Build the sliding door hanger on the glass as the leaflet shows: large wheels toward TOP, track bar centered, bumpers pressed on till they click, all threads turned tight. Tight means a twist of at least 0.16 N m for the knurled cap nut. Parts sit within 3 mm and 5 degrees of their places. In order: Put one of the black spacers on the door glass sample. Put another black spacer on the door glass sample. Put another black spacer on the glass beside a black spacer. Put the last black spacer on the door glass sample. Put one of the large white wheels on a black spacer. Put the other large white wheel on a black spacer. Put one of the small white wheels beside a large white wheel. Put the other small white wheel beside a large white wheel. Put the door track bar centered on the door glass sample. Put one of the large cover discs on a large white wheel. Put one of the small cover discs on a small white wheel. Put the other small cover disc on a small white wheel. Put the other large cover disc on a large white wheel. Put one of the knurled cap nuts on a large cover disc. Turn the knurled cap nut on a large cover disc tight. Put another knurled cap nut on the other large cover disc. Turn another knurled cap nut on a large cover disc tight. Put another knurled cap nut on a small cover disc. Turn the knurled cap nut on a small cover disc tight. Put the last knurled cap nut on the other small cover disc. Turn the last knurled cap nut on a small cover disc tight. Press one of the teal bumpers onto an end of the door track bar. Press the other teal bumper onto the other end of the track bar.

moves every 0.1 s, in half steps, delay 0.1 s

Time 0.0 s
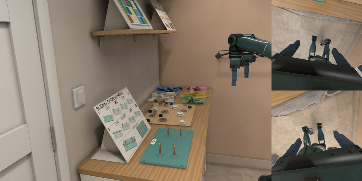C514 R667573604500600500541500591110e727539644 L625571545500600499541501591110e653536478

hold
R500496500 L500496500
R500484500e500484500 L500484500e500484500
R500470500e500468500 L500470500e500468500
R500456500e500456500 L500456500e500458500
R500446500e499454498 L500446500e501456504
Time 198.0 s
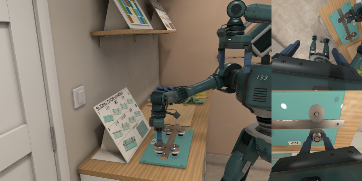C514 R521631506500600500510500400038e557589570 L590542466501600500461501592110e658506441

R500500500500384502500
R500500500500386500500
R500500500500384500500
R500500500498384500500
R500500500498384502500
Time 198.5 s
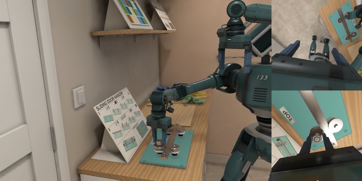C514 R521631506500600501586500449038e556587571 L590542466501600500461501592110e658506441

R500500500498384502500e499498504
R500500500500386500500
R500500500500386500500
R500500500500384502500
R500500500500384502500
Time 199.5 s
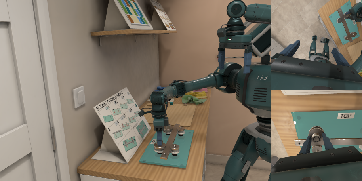C514 R521631506500600500491500600038e555582572 L590542466501600500461501592110e658506441

hold
R502500498500504500500
R500500502500562498500
R500500502500596498500
R500500502502612498500e504514497
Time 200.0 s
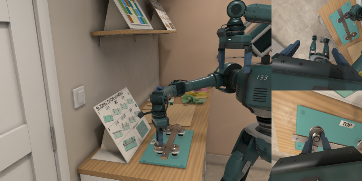C514 R521631506500600500494500600029e555581572 L590542466501600500461501592110e658506441

R500500502500616498500
R500500502500618498500
R500500502502616498500
R500498502502616498500
R500498502502616498500
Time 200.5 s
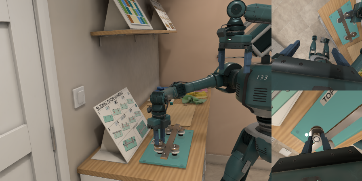C514 R521631506500600500583500556029e555584572 L590542466501600500461501592110e658506441

R500498502502616498500
R500498502502616498500
R500498502502616498500e505514495
R500498502500616498500
R500498502500616498500
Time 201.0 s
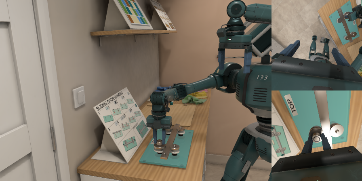C514 R521631506499600500590501457029e556586571 L590542466501600500461501592110e658506441

R500498502500616498500
R500498502499616496500
R500498502499616496500
R500498502500616498500
R500498502500616498500e505516495
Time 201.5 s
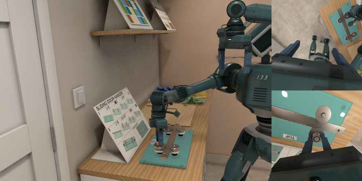C514 R521631506500600501497501400029e557590570 L590542466501600500461501592110e658506441

R500498502500616498500
R500498502500616498500
R500498502500616498500
R500498502500616498500
R498498502500616498500
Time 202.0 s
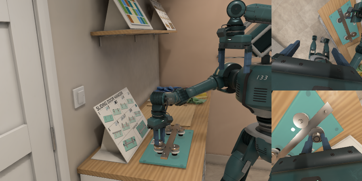C514 R521631506500600500418500443029e558593569 L590542466501600500461501592110e658506441

R498498502502608498500e510516488
R498498502502570498500
hold
R498498502500504500500
hold
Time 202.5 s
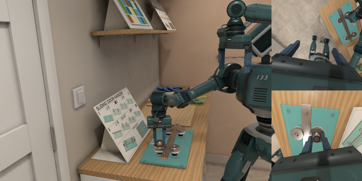C514 R521631506500600500400500502029e560596567 L590542466501600500461501592110e658506441

hold
R498498502500486500510
R498500502500468500509
R500500500500434500500
R502500498500402500500
R500500498500386502500
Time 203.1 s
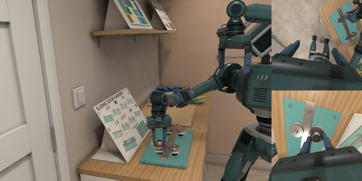C514 R521631506500600500405500469038e559594568 L590542466501600500461501592110e658506441

R500500500500384502500
R500500500500386502500
R500498500498386500500
R500500500498384500500
R500500500500384502500
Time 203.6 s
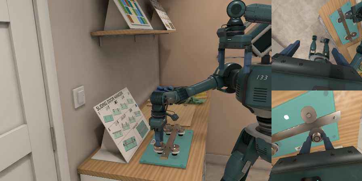C514 R521631506500600500479500402038e557590570 L590542466501600500461501592110e658506441

R500500500500384502500
R500500500500384500500e498494502
R500500500498384500500
R502500500498386502500
R500500500500386502500
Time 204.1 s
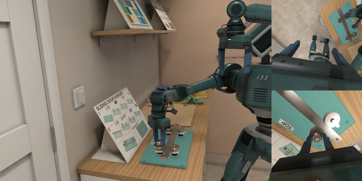C514 R521631506500600500566500425038e556588570 L590542466501600500461501592110e658506441

R500500500500384502500
R500500500500384500500
R500500500500384500500
R500500500500384500500
R500500500498386502500
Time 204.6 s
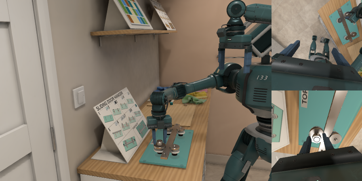C514 R521631506500600501598500520038e556585571 L590542466501600500461501592110e658506441

R500498500498384502500
R500500500500384500500
R500500500500386500500
R500500500500384500500
R500500500500384502500
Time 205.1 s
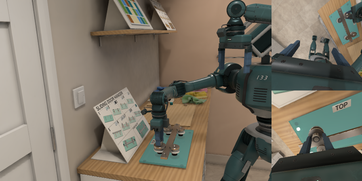C514 R521631506500600500523500597038e555582572 L590542466501600500461501592110e658506441

R500500500500394502482
R500500500500444500500
R500500500500504500500e502508500
R500500500500562500500
R500500502500598498500
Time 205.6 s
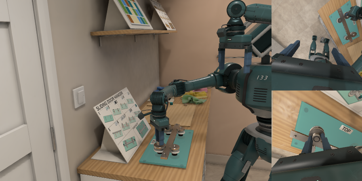C514 R521631506500600500476499597029e555582572 L590542466501600500461501592110e658506441

R500500502500612498500
R500500502500616498500
R500500502500616498500
R500500502502616498500
R500500502502616498500
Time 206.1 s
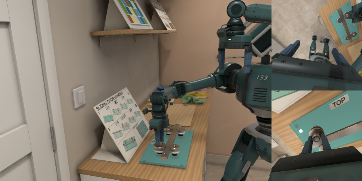C514 R521631506500600500562500579029e555583572 L590542466501600500461501592110e658506441

R498500502502616498500
R500500502502616498500e504512497
R500500502502616498500
R500500502502614498500
R500500502500614498500
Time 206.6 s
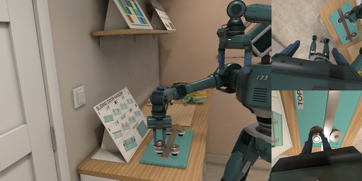C514 R521631506499600500597501476029e556586571 L590542466501600500461501592110e658506441

R500498502500616498500e505518497
R500498502500616498500
R500498502499616496500
R500498502499616496500
R500498502499616496500
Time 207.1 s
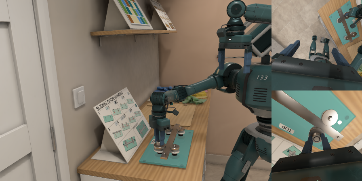C514 R521631506499600501528501404029e557590570 L590542466501600500461501592110e658506441

R500498502500616498500
R500498502500616498500
R500498502500616498500
R500498502500614498500
R500498502500614498500
